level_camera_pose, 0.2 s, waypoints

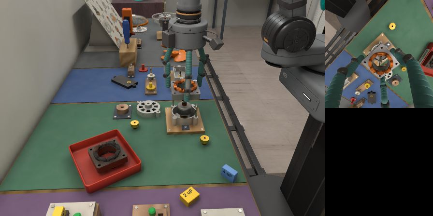R 65 372 654, 0 100 0, 4 0 -100, 95. Base. Camera 489, 0 56 83, 100 1 0
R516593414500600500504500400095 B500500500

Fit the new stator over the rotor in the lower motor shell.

R516596413500600500504500400080
